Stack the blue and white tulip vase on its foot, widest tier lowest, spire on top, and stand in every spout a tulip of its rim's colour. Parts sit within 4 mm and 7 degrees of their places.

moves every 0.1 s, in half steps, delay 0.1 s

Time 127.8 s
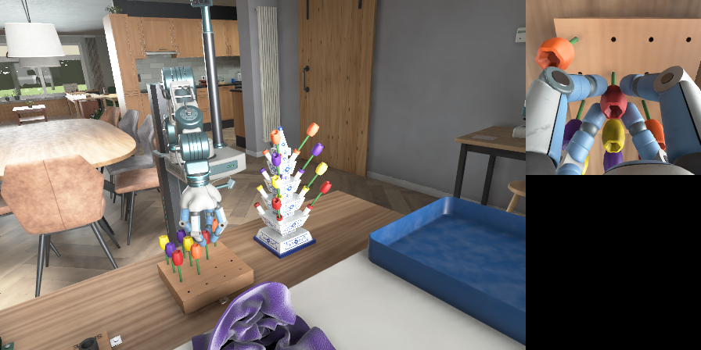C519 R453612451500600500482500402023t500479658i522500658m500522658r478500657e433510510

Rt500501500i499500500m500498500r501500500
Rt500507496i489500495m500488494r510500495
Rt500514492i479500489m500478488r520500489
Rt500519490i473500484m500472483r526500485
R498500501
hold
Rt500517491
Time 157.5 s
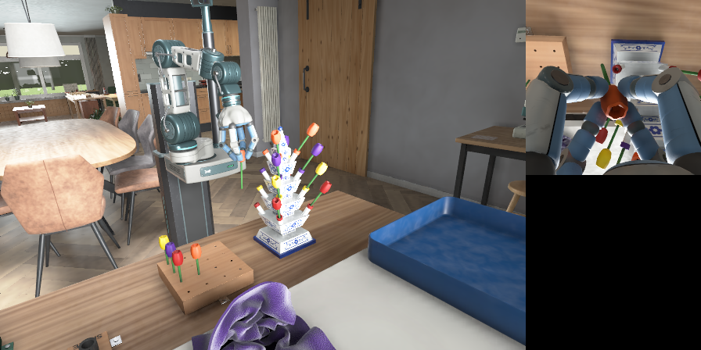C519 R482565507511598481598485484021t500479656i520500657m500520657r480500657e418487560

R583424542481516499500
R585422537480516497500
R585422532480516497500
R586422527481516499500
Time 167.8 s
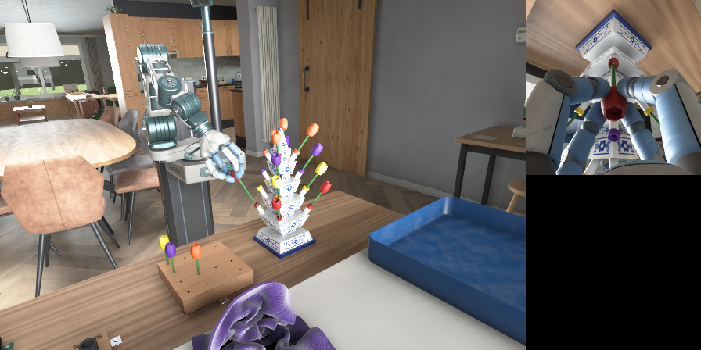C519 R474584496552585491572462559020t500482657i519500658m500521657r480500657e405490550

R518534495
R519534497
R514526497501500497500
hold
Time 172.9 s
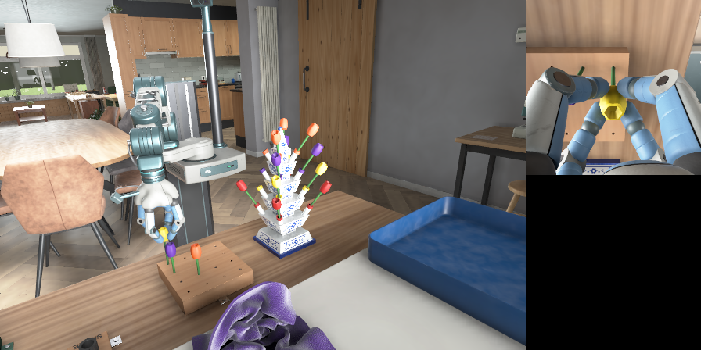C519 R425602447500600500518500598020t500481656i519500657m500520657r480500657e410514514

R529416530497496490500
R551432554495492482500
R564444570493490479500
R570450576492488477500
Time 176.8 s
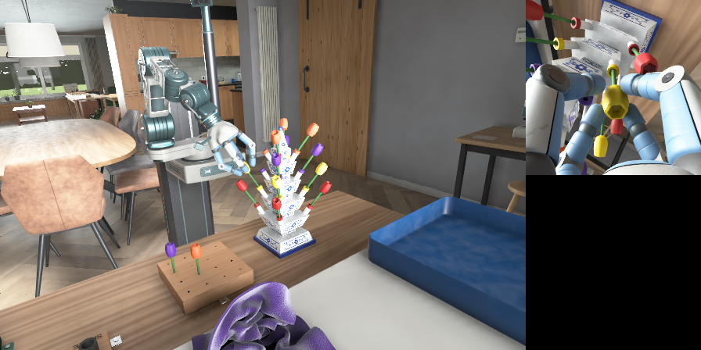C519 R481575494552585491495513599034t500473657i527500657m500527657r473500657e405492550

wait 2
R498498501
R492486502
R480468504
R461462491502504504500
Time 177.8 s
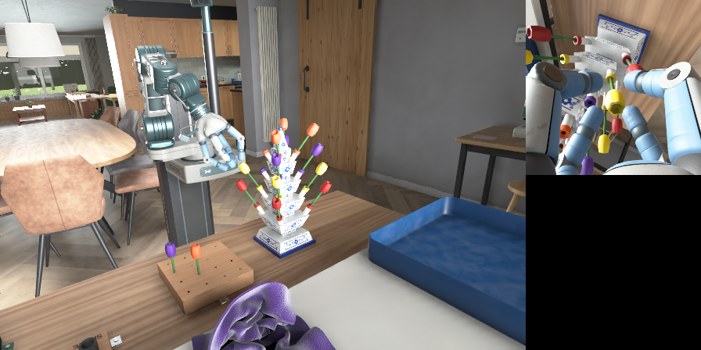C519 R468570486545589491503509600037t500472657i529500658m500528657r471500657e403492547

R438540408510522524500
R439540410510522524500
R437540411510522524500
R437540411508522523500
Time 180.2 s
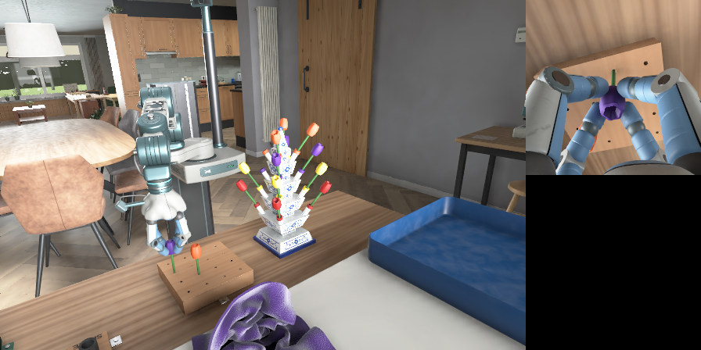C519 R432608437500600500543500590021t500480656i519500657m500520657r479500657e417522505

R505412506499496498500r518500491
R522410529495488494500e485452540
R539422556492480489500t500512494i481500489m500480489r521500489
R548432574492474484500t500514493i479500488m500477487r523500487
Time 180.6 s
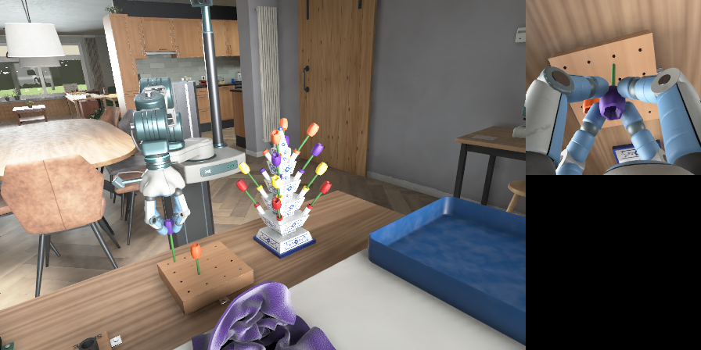C519 R435593439502600498540501592021t500480656i519500657m500520657r479500657e416516509

R554438578490472481500t500515492i476500486m500475485r526500485
R560442579490470481500
R558440580490470481500i477500486m500475486
R558438580490470481500
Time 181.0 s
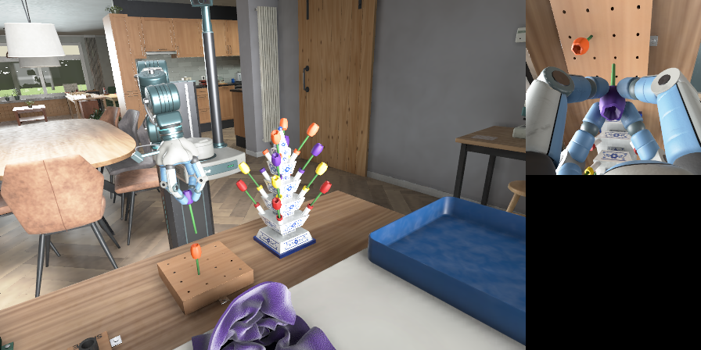C519 R446580454515599492522505597020t500480656i519500656m500520656r479500657e410503525

R557440578490470481500
R558440580489470479500
R558440580489470479500
R558440580490470481500
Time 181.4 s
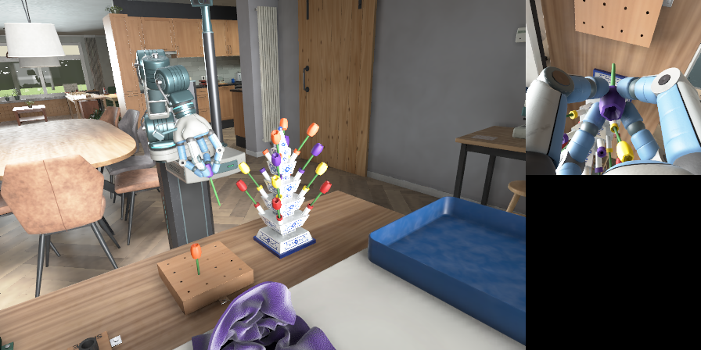C519 R459565472532594488500513599020t500480656i519500656m500520657r479500657e405493544

R557442578490470481500
R557442578490470481500
R556446572490470481500
R551470554493478486500
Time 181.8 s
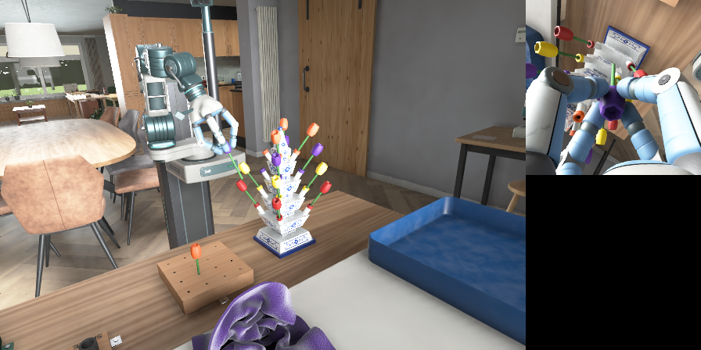C519 R471553489546588488481523596020t500480656i519500656m500520657r479500657e401489554

R543496534497486490500
R525506514500492496500
R509504504
hold
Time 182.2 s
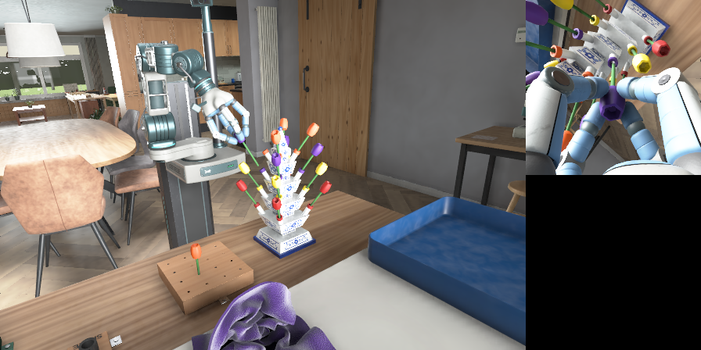C519 R479551495552585490474526593020t500480656i519500656m500520657r479500657e402489555

hold
R504508498
R510518497501500497500
R516528496t500515493m499475486
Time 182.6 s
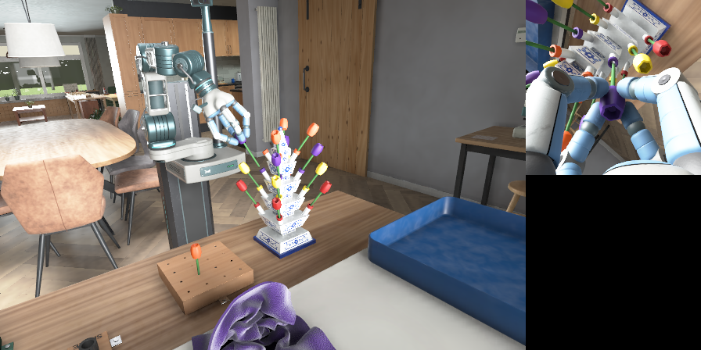C519 R479553495552585491474526593020t500480656i519500656m500520657r479500657e402489554

R518532495501500497500m499475486
R519534497501498497500m499475486
R516530496501498497500m499475486
R510518497m498475486
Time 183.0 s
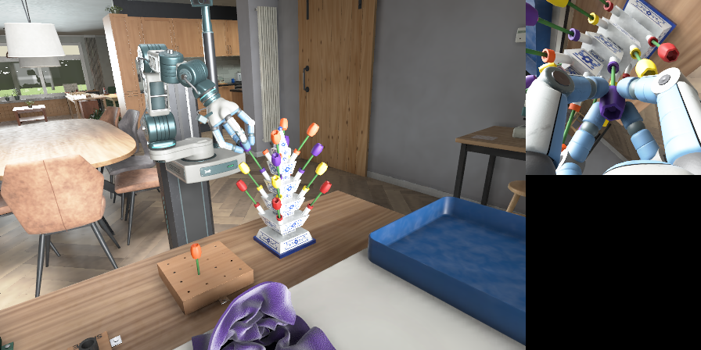C519 R483559494554584492474526593020t500480656i519500656m500520657r479500657e405490552

Rm498475486
Rm498475486
Rm498475486
Rm498475486
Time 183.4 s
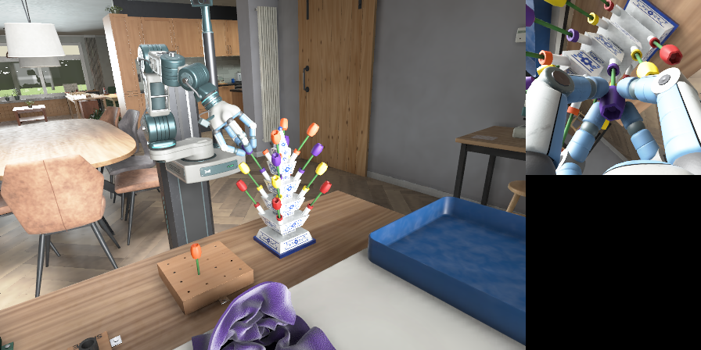C519 R484560494554584492474526593020t500480656i519500656m500520657r479500657e405490551

Rm498475486
Rt500507497i488500494m499487494r514500493
Rt500499500i499500500m500499500r499500500
Rt500498500i502500500m500502500r498500500
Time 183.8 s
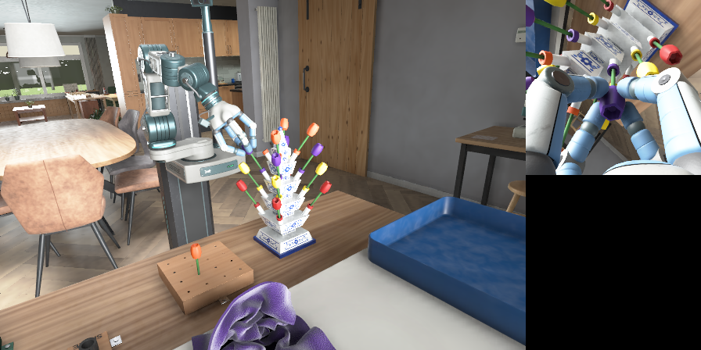C519 R484560494554584492474526593022t500479656i519500657m500521657r478500657e405490551

Rt500496500i504500500m500504500r496500500
Rt500495500i507500500m500506500r495500500
Rt500495500i507500500m500506500
Rt500497500
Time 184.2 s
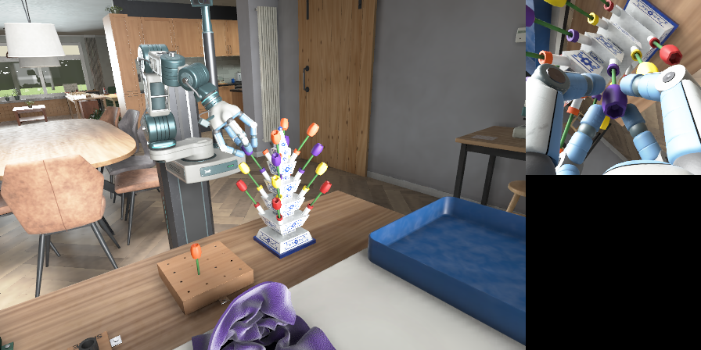C519 R483560494554584492474526593033t500474656i526500657m500526657r473500657e405490551

Rt500498501
Ri501500501
R498498501
R492488502
R481472503
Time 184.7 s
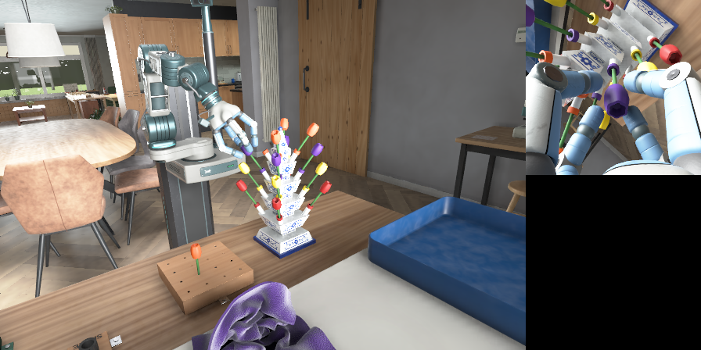C519 R483559494554584492474526593038t500472657i528500658m500528657r472500657e404490552

R469466492501504502500
R455478470505512509500e489508492
R453504445509520513500
R458534429511526517500
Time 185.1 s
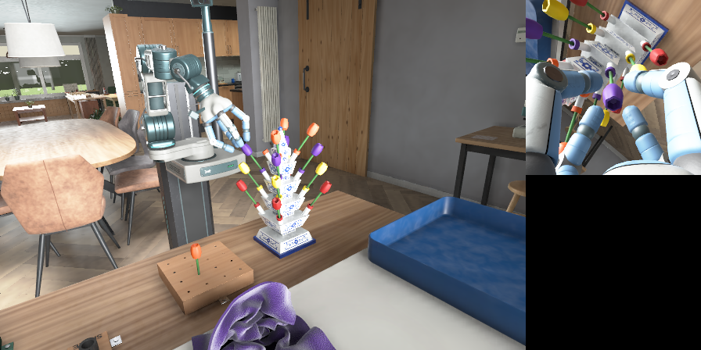C519 R474555488549587491480522595038t500472657i528500658m500528657r472500657e403491550

R466550418512530519500
R467556416511530521500
R465556417511530521500
R465558417511532521500
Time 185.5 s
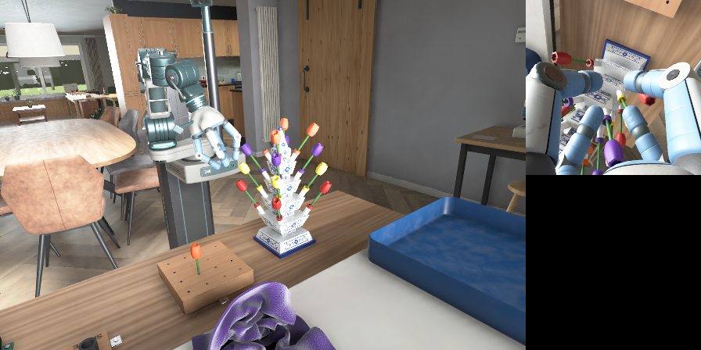C519 R467566472535593490498512599038t500472657i528500658m500528657r472500657e408495538

R467558416511532521500
R467558416511530521500
R464556415511530521500
R464558415511530521500
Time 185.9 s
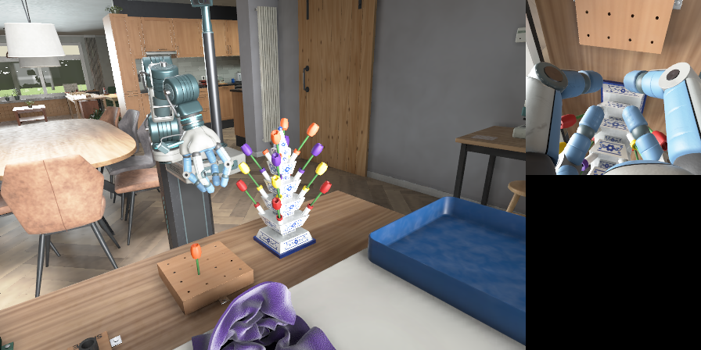C519 R459578454519598493518503598038t500472657i528500658m500528657r472500657e416504522

R467558416509530522500
R467560416508530520500
R473564428508526519500
R479574448505520513500
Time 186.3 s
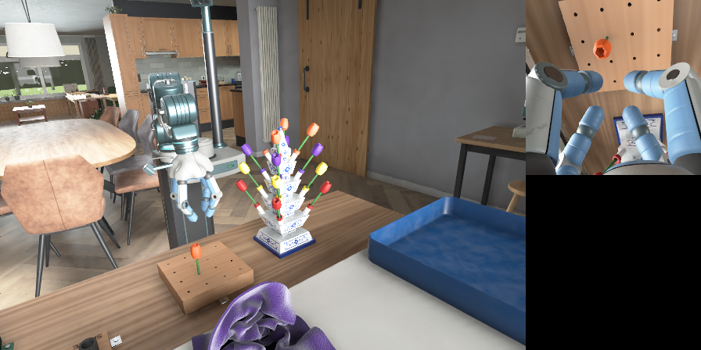C519 R451591438504600499538500593038t500472657i528500658m500528657r472500657e425518507

R489578467503512510500
R494578485
R500572496t500505500i494500500m500496500r505500500
R500560500e498526496
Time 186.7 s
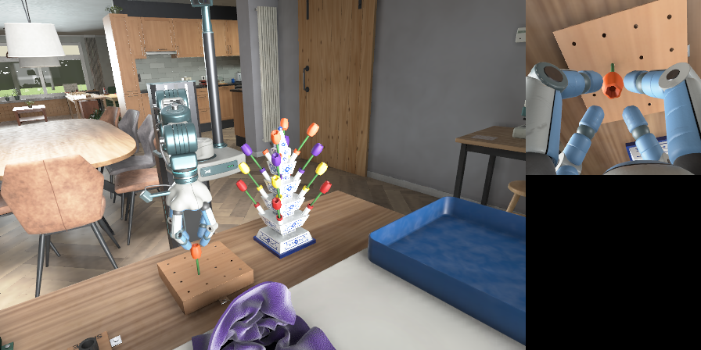C519 R450607434500600501543499590036t500473658i527500658m500528657r472500657e429527501

R500540500t500505500i494500500m500496500
R502520499t500505500i494500500m500496500r505500500
R502504499t500505500i494500500m500496500r505500500
Rt500505500i494500499m500496500r505500500
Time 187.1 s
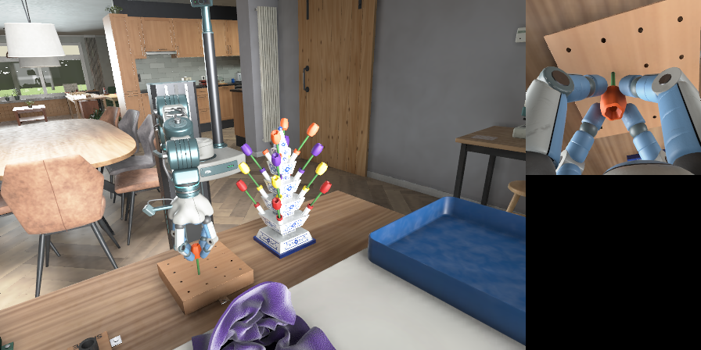C519 R450612434500600500543500590025t500479658i521500658m500523657r477500658e429530501

Rt500501500i497500499m500499500r502500500
Rt500507496i487500494m500490495r512500494
R500494500t500514492i478500487m500480489r522500488
R500484500t500518490i472500483m500474485r528500484
R500470500r527500484
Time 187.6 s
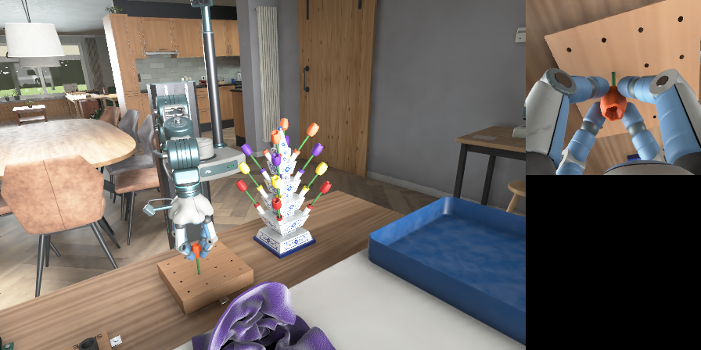C519 R450611434500600500543500590021t500481657i519500658m500521657r479500657e429529501

R500456500t500516491
R501432502
R504412507499498498500
R512408527495488494500
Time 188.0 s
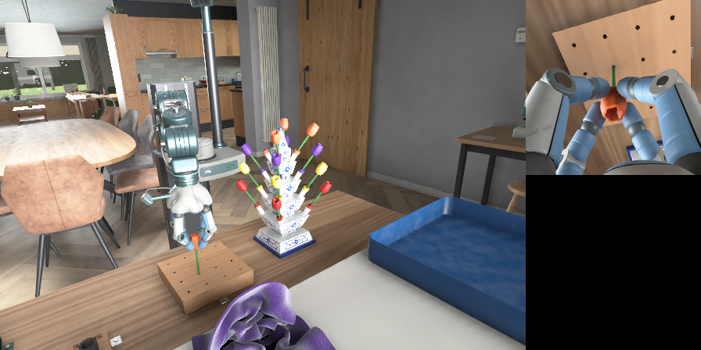C519 R450600434500600500543500590020t500482656i519500657m500521657r479500657e428523503

R522414550493476490500
R528422567491470487500
R531428572490466485500
R532430574487466484500
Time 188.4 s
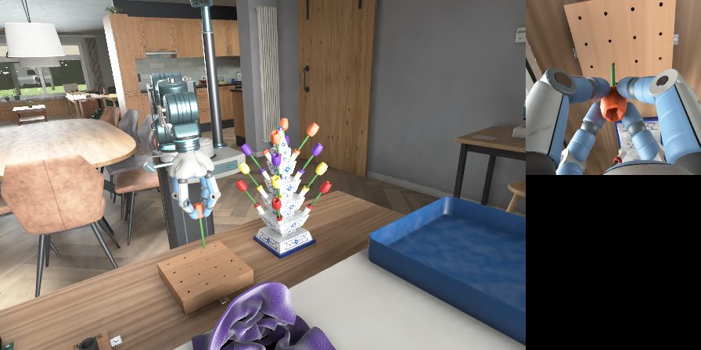C519 R455583444508600494527504596020t500482656i519500657m500521657r479500657e422508516

R532428574487464484500
R535430574489464483500e460458566
R536430574490464485500e464468560
R534430573490466485500
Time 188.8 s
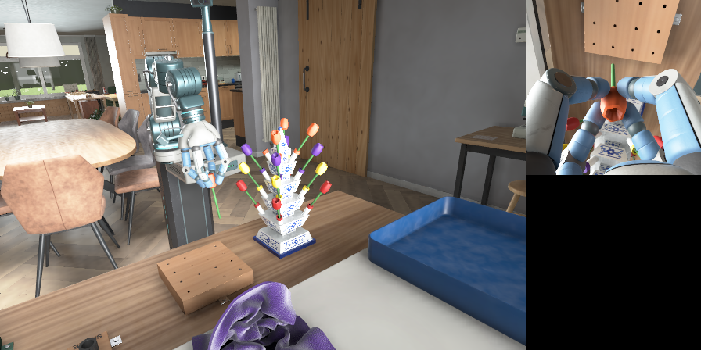C519 R462568459520597488503512599020t500482656i519500657m500521657r479500657e414499531

R534430573489464483500
R534432573489464483500
R534432573489464483500
R534430573489464483500
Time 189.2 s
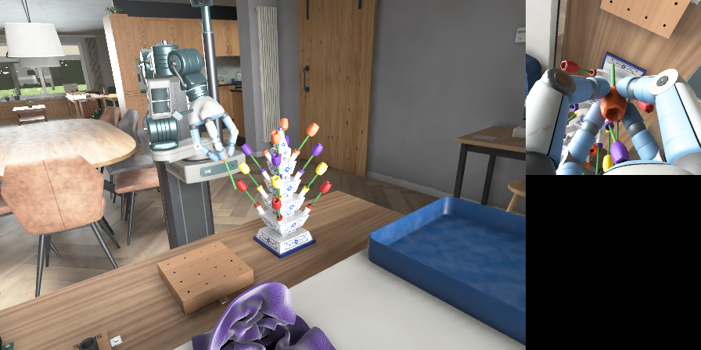C519 R469554474534593486481521596020t500482656i519500657m500521657r479500657e408493543

R534430573490464485500
R534432573490466485500
R535438567490466485500
R534462552492474489500
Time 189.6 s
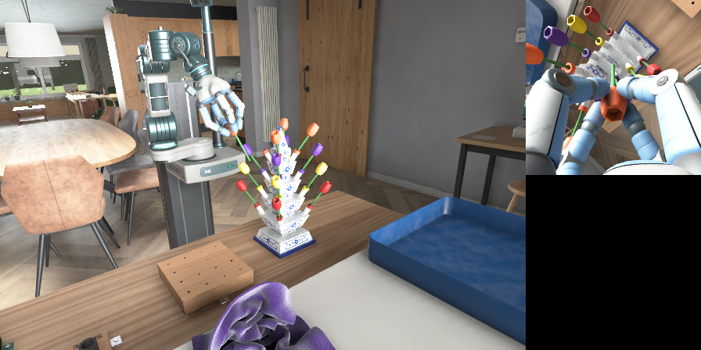C519 R476539488547588488462533586020t500482656i519500657m500521657r479500657e405490550

R532490531495482491500
R524504515t500515493i473501484r527501484
hold
hold
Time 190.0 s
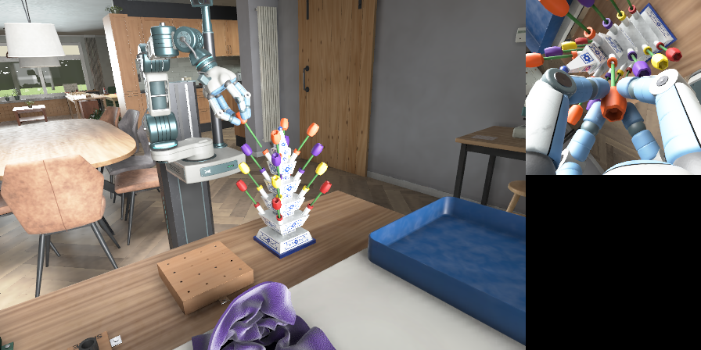C519 R482536494552585490454537581020t500481657i519500657m500521657r479500657e405489551

hold
R504508498500498500500
R510518497
R516528496
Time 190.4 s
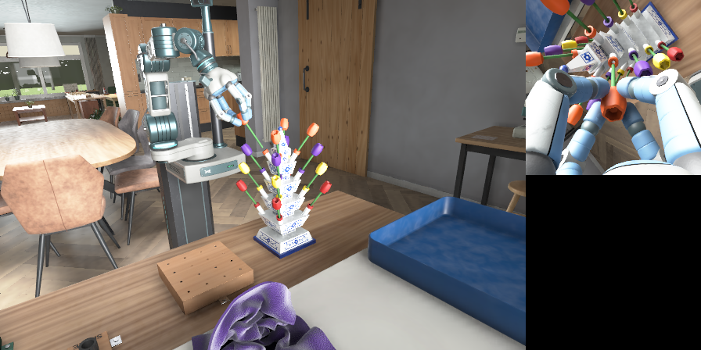C519 R482538494552585491454537580020t500481657i519500657m500521657r479500657e405489551

R520532496502500499500
R520532496
R518530495502498499500
R512518496
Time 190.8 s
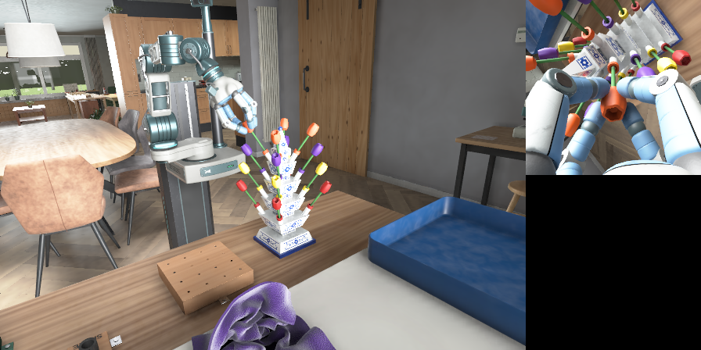C519 R486544493553585492453536581020t500481657i519500657m500521657r479500657e407490549

R504506498500500500500
Rt500515492i473501484m499475485r527501483
hold
hold
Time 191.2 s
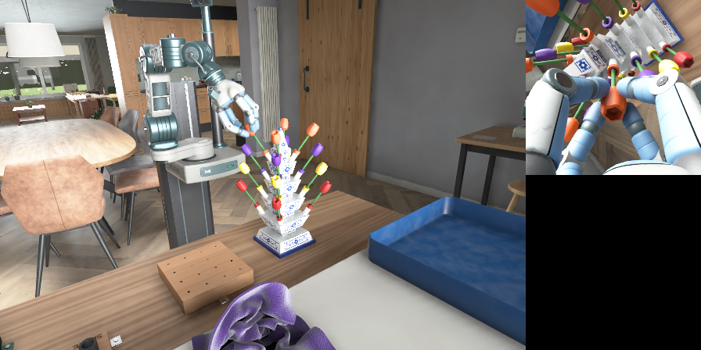C519 R487545493552585492453536581020t500481657i519500657m500521656r479500657e407490549

Ri473501484m499475486r527501484
Rt500508497i486501493m500487494r514501493
Rt500500501i501500500m500500499r500500501
Rt500498500i502500500m500502500r498500500
Rt500496500i504500500m500504500r496500500
Rt500492499i508500499m500507500r493500499
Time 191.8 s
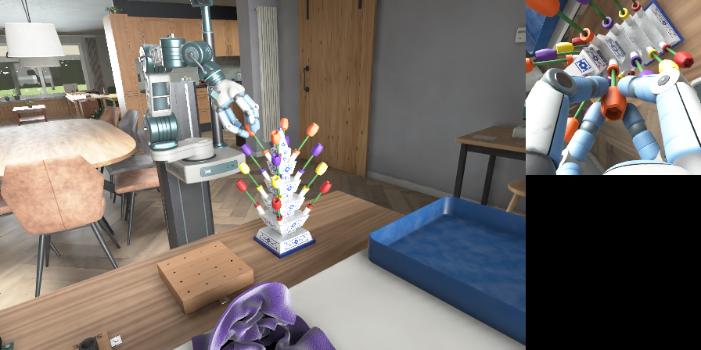C519 R487545493553585492453536581025t500479657i521500658m500524657r477500658e407490549

Rm500507500
Rt500495500i505500500m500502500r497500500
hold
R500498500
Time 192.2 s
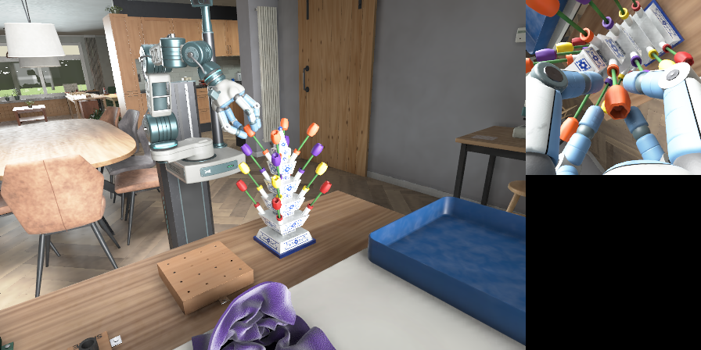C519 R487545493553585492453536581038t500472657i528500657m500529657r471500657e407490549

hold
R494490501
R484474504
R467456506t500489500i511500500m500511500r489500500
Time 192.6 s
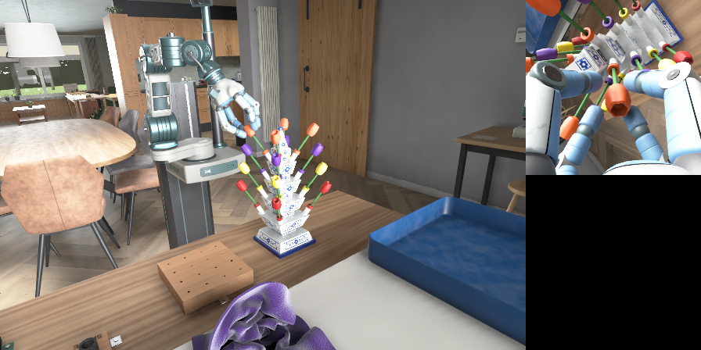C519 R486543493553585492453536581037t500471657i528500658m500528657r471500657e406490550

R448442509497502499500
R430442512494504497500
R417448514491504491500
R422462514491504491500r499500500
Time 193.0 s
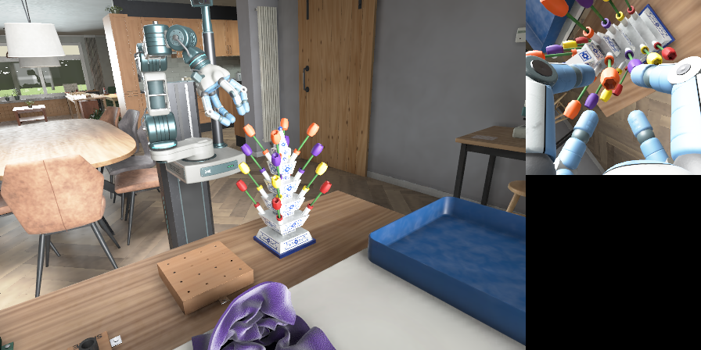C519 R472531495555583487456541580059t500461657i539500658m500539657r461500658e399488557

R440472511493504495500
R465484507496502497500
R486494503
R496500500
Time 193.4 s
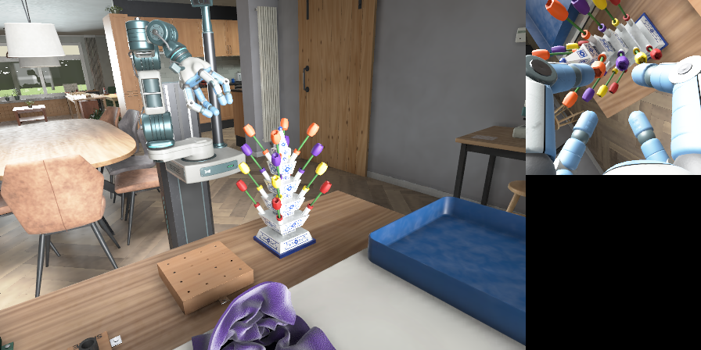C519 R464527497557580483459546579059t500461657i539500658m500539657r461500658e394487563

hold
hold
hold
hold
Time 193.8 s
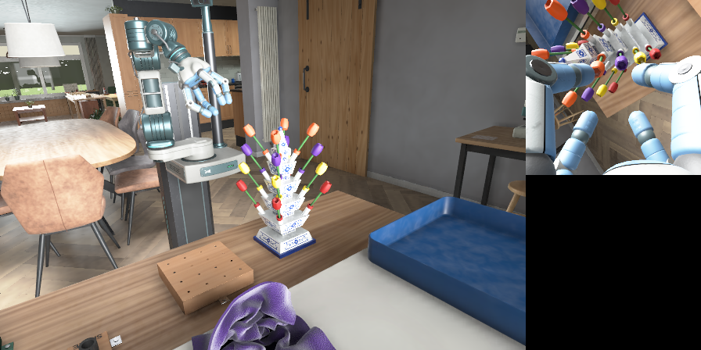C519 R464527497557580483459545579059t500461657i539500658m500539657r461500658e394487562

hold
hold
hold
hold
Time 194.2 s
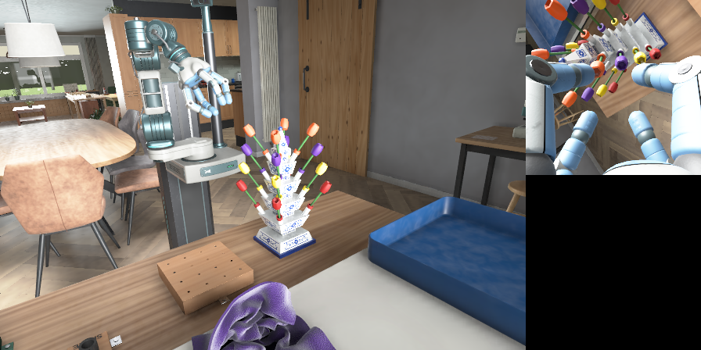C519 R464527497557580483459545579059t500461657i539500658m500539657r461500658e394487562

done
